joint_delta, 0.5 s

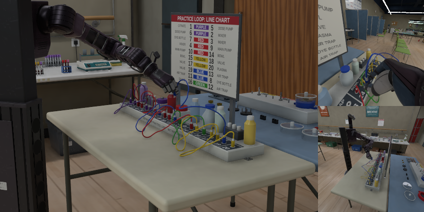R joints 66 12 113 123 -19 -59 -13, 178 -588 196, 44 -37 -82, -61 -79 3, 1, tips 14 28 104, 14 47 106, 5 38 53, -8 36 47, -19 35 43. Torso joints 707. Base. Camera -1453 -1005 526, 93 28 -22, 28 -96 0

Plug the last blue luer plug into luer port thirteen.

R468467531381647612536499t502519493i502482492r500499501l501499501 B500500500
